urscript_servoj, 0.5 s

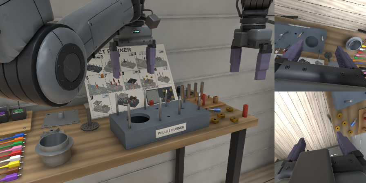R joints 69 81 -97 127 -68 -19 51, 289 -374 223, 0 1 -100, 99 -15 0, 94. L joints 13 -8 -42 100 7 -115 37, 389 -52 243, 0 0 -100, 0 100 0, 94. Torso joints 664. Base. Camera -151 168 373, 88 -37 -31, -40 -92 -3
servoj([1.1966, 1.4198, -1.6924, 2.2186, -1.1944, -0.3260, 0.8926]) # right
rq_move(0) # right
servoj([0.2260, -0.1425, -0.7371, 1.7426, 0.1139, -2.0074, 0.6437]) # left
rq_move(0) # left
set_torso([0.664])
set_base([0.000, 0.000, 0.0000])

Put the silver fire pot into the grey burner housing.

servoj([1.2220, 1.4142, -1.7189, 2.2193, -1.1961, -0.3334, 0.8655]) # right
servoj([0.2300, -0.1365, -0.7415, 1.7465, 0.1112, -2.0002, 0.6449]) # left
